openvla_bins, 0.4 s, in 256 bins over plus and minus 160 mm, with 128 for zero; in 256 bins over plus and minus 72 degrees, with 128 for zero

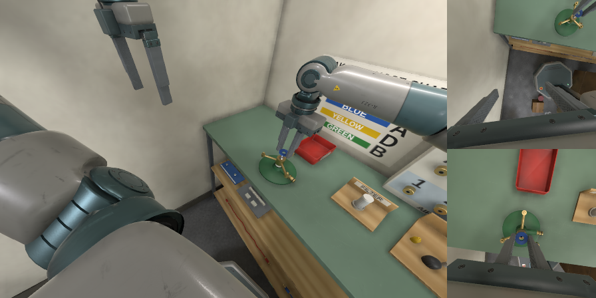R 221 6 538, 0 71 70, 54 59 -60, 34. L -191 -152 391, 0 71 70, 77 45 -46, 128. Base. Camera 493, 0 -71 -70

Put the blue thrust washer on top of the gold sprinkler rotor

127 131 133 128 128 128 0 128 128 128 128 128 128 255 128 128 128
